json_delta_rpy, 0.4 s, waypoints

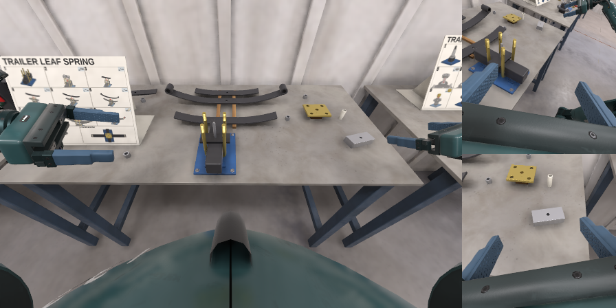R 462 -484 172, 81 11 -58, 25 -95 17, 110. L 362 230 258, 30 -89 -34, -94 -33 4, 110. Base. Head 0 48. Camera 108 0 484, 67 0 -74, 0 -100 0

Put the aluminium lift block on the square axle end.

{"right": {"position": {"x": 138.8, "y": -8.4, "z": -90.6}, "rotation": {"roll": 3.8, "pitch": 25.8, "yaw": -1.0}}, "left": {"position": {"x": 0.0, "y": 0.1, "z": 0.0}}, "base": {"forward": -0.2, "left": 0.0, "turn_left": 0.0}, "head": {"pan": 0.0, "tilt": -0.1}}
